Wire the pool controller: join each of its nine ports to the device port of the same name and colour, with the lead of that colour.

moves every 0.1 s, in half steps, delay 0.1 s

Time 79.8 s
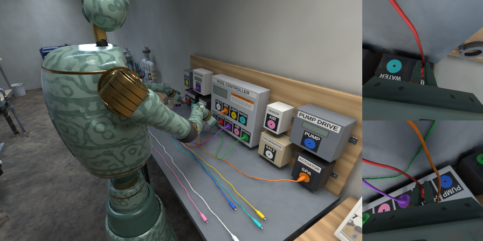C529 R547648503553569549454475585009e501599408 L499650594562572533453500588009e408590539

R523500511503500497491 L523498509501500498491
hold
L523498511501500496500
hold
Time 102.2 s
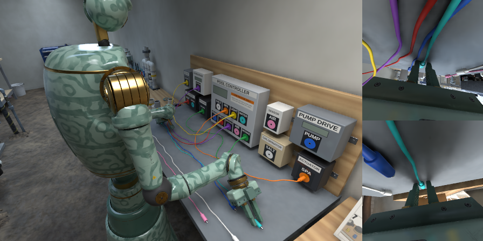C529 R560661352535571439587499549013e476619354 L456661540468570563411500455016e403620491

hold
R496502499e500498492 L500500498498502500500
R493480506500492502500 L503482493498514500500
R490454517500484502500 L507458488498524500500
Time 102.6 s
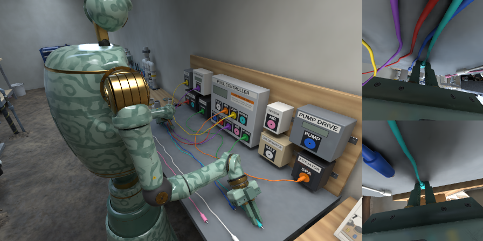C529 R560661352536571439587499550012e476619353 L457661541468570564411500455013e403620491

R489436531500476500500 L512446489500530498500
R488436544500472500500 L514450497500532500500
R492444563500468498500e490500492 L519456510500534500500e471484544
R494454579500464500500e499500496 L522464522500534500500e475480559
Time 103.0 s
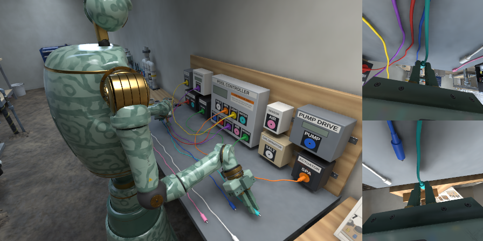C529 R558652357543571444579500561012e471619351 L458653538480571568404500471013e397619493

R494460588500462500500e505500503 L524470533500532500500e479474567
R493462590500462500500e506500509 L526474539500532500500
R492464588500464500500e511500510 L526476541498534500500
R492464588500464500500e515502513 L526478541498534500500
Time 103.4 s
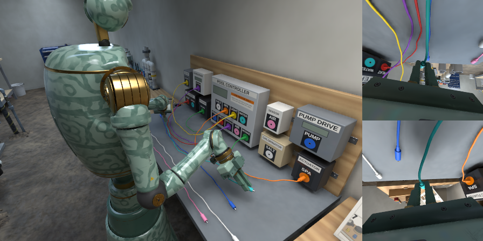C529 R556641376558571459558500581012e472619352 L464645544499570571400500498013e392614507

R494464590502462500500e518502516 L528478541500532500500
R493464590502462500500e519500518 L528476541500532498500
R493462590502462500500e524498521 L528476541500534498500
R491464591500464500500e526498525 L528478541498534499500
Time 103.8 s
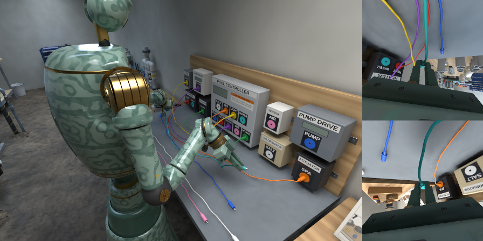C529 R554634395567571476534500594012e475619355 L470641553516570569403499523013e389604521

R491462593500462500500e528498530 L528480541498534500500
R491464593500462502500e528498532 L530484540498534500500
R489464591502462501500e531496534 L534486539500534500500
R491464591502462500500e533494533 L533490537500534498500
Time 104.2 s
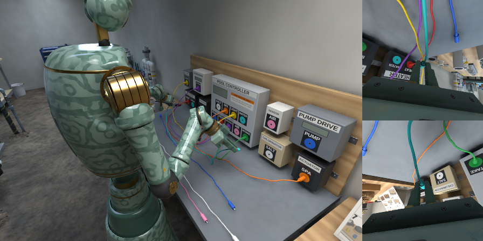C529 R552626415570571494507501600012e481619362 L476637561532571563411500546013e386592533

R497466591502462500500e539490536 L538494538500534498500
R506472593500464500500e546486536 L540500538498532500500
R519480590500466500500e555480532 L544508539498532500500
R530488583502468500500 L548514536500534500500
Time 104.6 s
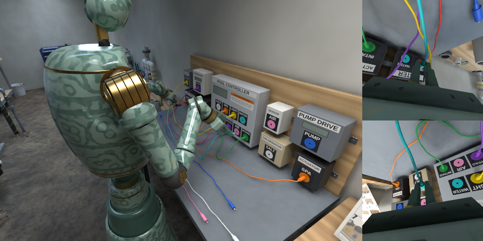C529 R551619434570571514480500598012e489617370 L484636569547571553425500566013e387584540

R540496575502470501500 L550522536500532500500
R547502567502476501500 L549526534498530500500
R553508557500480500500 L551530531498530499500
R550510548500482500500 L547530526500526498500
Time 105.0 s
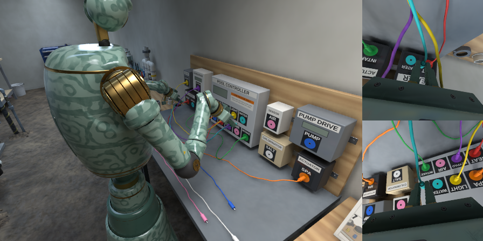C529 R559618451565571528461500592012e501612375 L494640577557571541442499582013e394583542

R533506527 L528520516500516500500
R512502509502496500500
hold
hold
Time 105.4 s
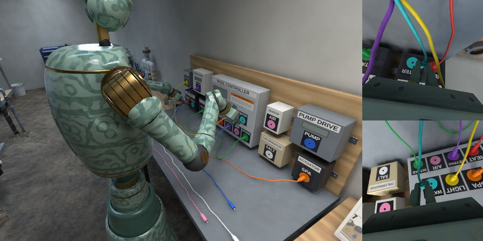C529 R566619458562571533453500588012e507608377 L501644581562571533453500588013e400583543

hold
L502500500
hold
R499502506 L507502494
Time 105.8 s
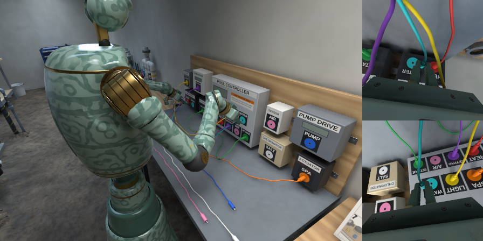C529 R566619458563571533453500588012e507608377 L501644581562571533453500588013e400583543

R501510520 L517510486
R502516533e507492521 L526516481
R504516534 L530518480
R506512527 L528512487
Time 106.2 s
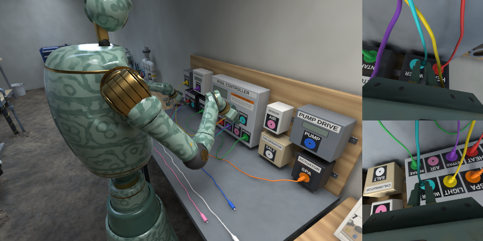C529 R566621461563571533453500588012e507607380 L503645579562571533453500588013e403586541

R512504518 L524506496
R515500511 L519502504
R517498510 L520500508
R518500508 L517500510
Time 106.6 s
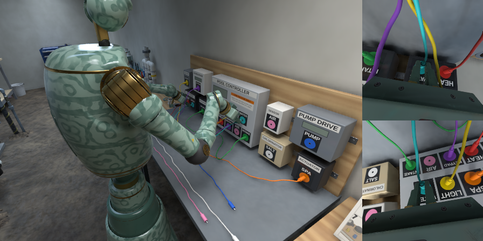C529 R569623466563571533453500588012e509605384 L509648578562571533453500588013e408589540

R518498508 L518498508
R516498508500500500510 L521498509500500498510
R514500509502500500507 L518498508501500498507
L507504504
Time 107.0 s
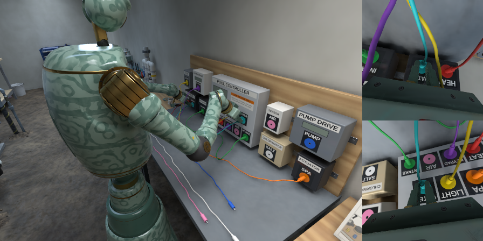C529 R571622468562571533453500588023e510603386 L512647579562571533453500588023e412589539

R500498498
R488498493 L488498495
R478506487 L479506489
R469510483 L470510485
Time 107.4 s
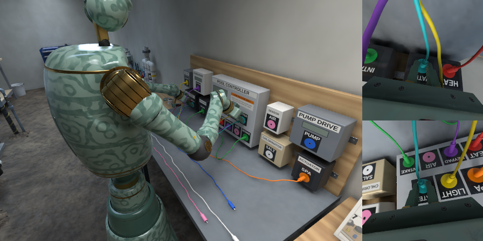C529 R572623468562571534453500588019e510603385 L513648579562571533453500588020e412589539

R465508482 L463510482
R472506486 L472506484
R486504493 L486502491
L498500499
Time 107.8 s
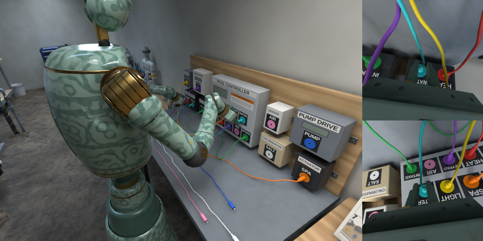C529 R566625465562571534453499588019e506607382 L506650576562571533453500588020e405589539

hold
R500500498500500500490 L500500500500500500490
hold
hold
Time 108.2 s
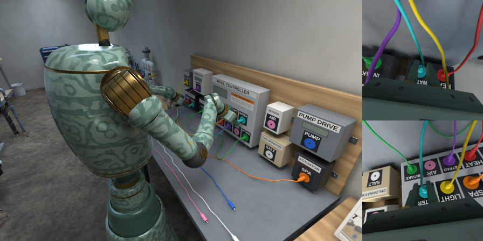C529 R565625464562571534453500588009e506607381 L506650576562571533453500588013e405589539

hold
R502498501 L502500501
R510498506 L509498504
R514500509 L514498505
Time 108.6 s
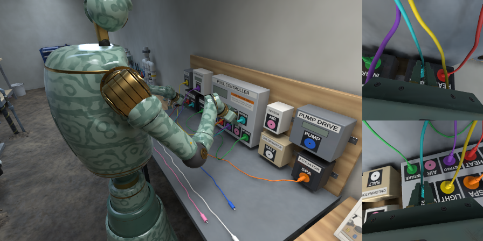C529 R566625465562571534453500588009e506607381 L506650576562571533453500588010e405589539

R516500508 L516498508
R521498509 L523498511
R526500512e516486508 L528498514
R526500512e516486507 L528496514
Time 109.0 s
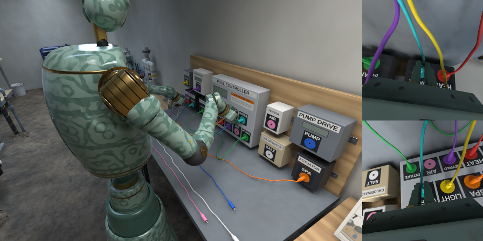C529 R567625465562571533453500588009e507606383 L507650577562571533453499588010e408590539

R524498513 L523496511
hold
hold
hold
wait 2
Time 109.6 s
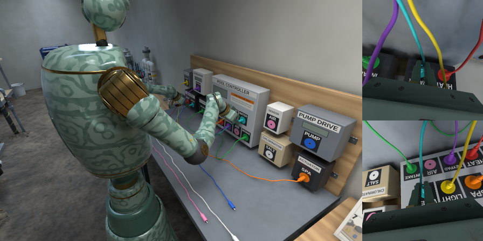C529 R567625465561572533453500588009e508605383 L508650577561572533453499588010e409589539

R524498513503500495491 L525500511501500496490
hold
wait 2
R517498510 L518500506
R504498501 L504500501
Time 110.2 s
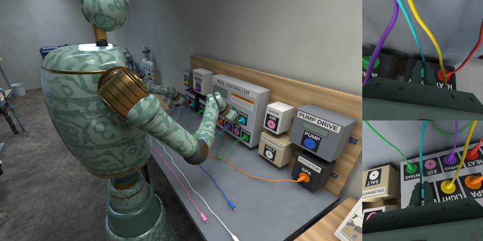C529 R567625465562572533453500588007e508605383 L508650577561572533453499588007e409590539

R498498499 L497500497
R497498497
hold
hold
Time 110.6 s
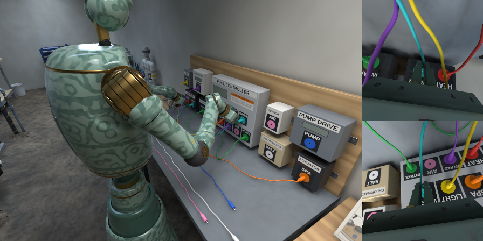C529 R567625465563571533453500588007e507606382 L508650577562571534453500588007e407590539

R498498499500502500510 L500498498500502500510
R498498499500500500508 L500498498500502500508
hold
hold
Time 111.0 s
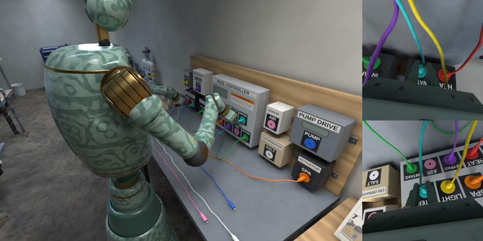C529 R567625465563570533453500588016e507606382 L507650577563571533453500588017e407590539

R498496499500502500509 L496496499500498500509
R483472490500506500500 L482474492500494500500
R466450477500514500496 L467450483500490500500
R456446461500524500500 L456432480500482500500
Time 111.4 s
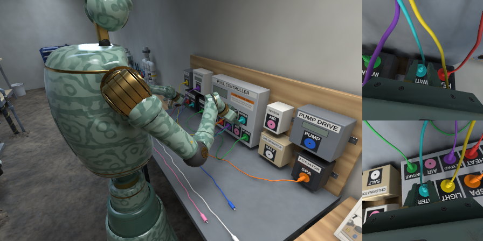C529 R566623464563570532454500589024e506607382 L506648576562571534452500588024e404589539

R454456445498532500500e451524520 L454426480500476500496e452474513
R460470435498538500500 L455422482500470500500
R465482430500540500500 L456420486500464500500
R468492427500542500500 L456418486500462500500
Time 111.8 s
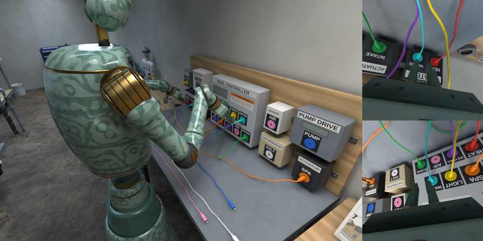C529 R557614454568571519474500596021e497612386 L496633572556571544438500579020e394584542

R470498425498542500500 L454418486502462500500
R471506423498542500500 L451422485502462500500
R477514421498542500500e451516493 L450428487500462500500
R481522420498542499500 L446436490500462500500
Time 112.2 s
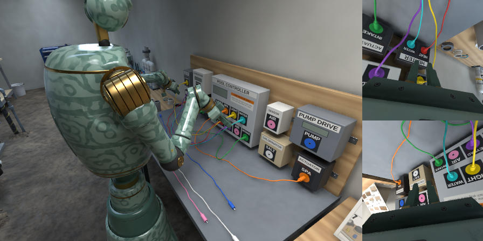C529 R551613439570571499502499600021e484616388 L487617569542570557419500559020e391581543

R487528417498540499500 L442446491500462500500
R488536416498540500500 L434468497500462502500e491490504
R490544414498542500500 L427488503500460502500
R492546415500540500500e471508472 L430518506500460502500
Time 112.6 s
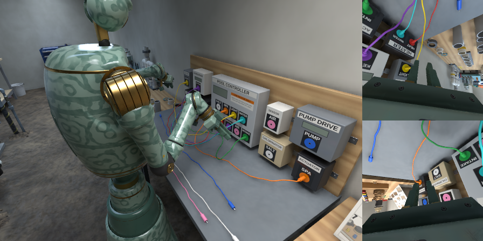C529 R548619422567571478531500595021e475619384 L474606567526571566407500536020e390579543

R492548415500540500500e473506472 L438544506500462500500
R492548414498540500500e474506475 L450564504500462500500
R488548416498540500500e473504480 L461576501500462502500
R488548416500540500500e475504481 L471584499500462502500
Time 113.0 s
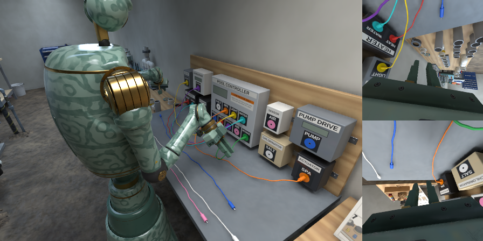C529 R546630404558571460557500582021e469621378 L461614568507571570400501509020e386581541

R488548416500540500500 L477586497500462502500
R488550416500538500500 L479588497502464500500
R487548419498538500500 L481590496502464500500
R487548419498540500500 L481592496500464500500
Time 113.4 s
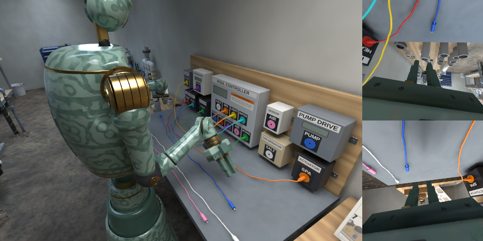C529 R544640386544571445578500562021e464621375 L456632569487571570402500481020e391594534

R489546427500538500500e496500493 L483584496500466500500e533554447
R491530455500522500500 L489554496500478500500e521540458
R496510482500508500500
hold
